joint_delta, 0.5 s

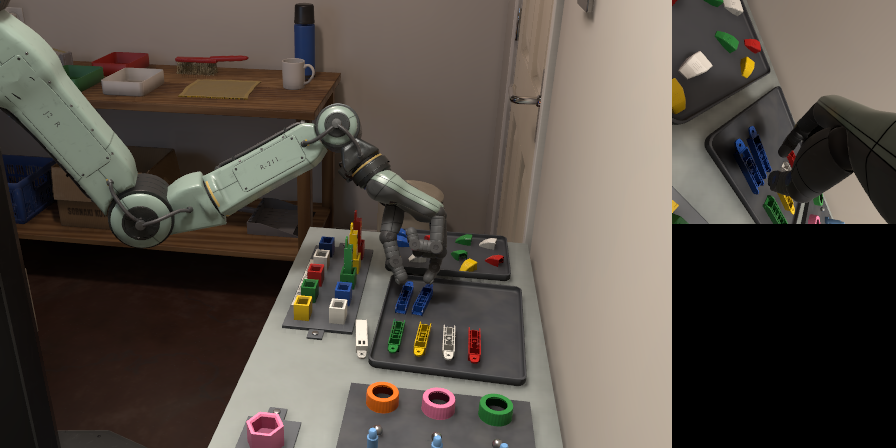R joints -38 25 93 -31 -82 -5, 649 296 62, 24 -45 -86, 89 46 1, 12, tips 19 35 149, 21 78 151, 8 53 89, -13 49 80. Torso joints 563. Base. Camera 1019 -648 617, -43 80 -42, 88 48 1

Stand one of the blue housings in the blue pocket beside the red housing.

R492547409467481611499t500500500i500500500m500499500r500500500 B500500500
